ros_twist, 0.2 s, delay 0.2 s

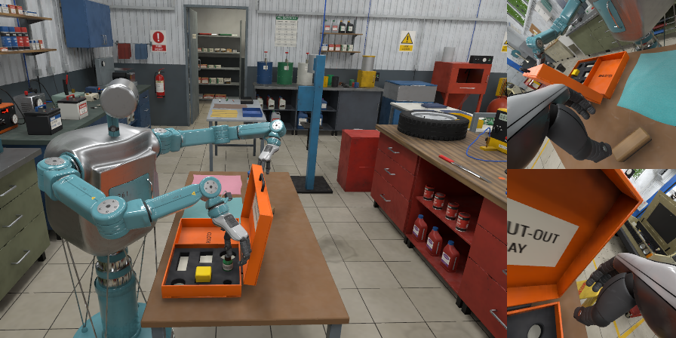R 656 -80 957, 0 0 -100, 97 -24 0, 41, tips 15 19 124, 21 74 126, 4 74 125. L 460 505 998, 0 0 -100, -3 100 0, 57, tips 15 -11 125, 21 -83 125, 4 -83 125. Base. Camera 1126 -889 1580, -43 83 -34, 88 47 3

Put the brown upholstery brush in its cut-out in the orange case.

right_twist: {linear: {x: 0.000, y: 0.000, z: 0.000}, angular: {x: 0.00, y: 0.00, z: 0.00}}
right_gripper: {position: 0.041}
right_thumb: {thumb_x: 0.000, thumb_y: 0.000, thumb_z: 0.000}
right_index: {index_x: 0.000, index_y: 0.000, index_z: 0.000}
right_middle: {middle_x: 0.000, middle_y: 0.000, middle_z: 0.000}
left_twist: {linear: {x: 0.005, y: -0.002, z: -0.100}, angular: {x: 0.00, y: 0.00, z: 0.00}}
left_gripper: {position: 0.052}
left_thumb: {thumb_x: 0.002, thumb_y: -0.033, thumb_z: 0.000}
left_index: {index_x: 0.000, index_y: 0.021, index_z: 0.000}
left_middle: {middle_x: 0.000, middle_y: 0.010, middle_z: 0.000}
cmd_vel: {linear: {x: 0.000, y: 0.000}, angular: {z: 0.00}}
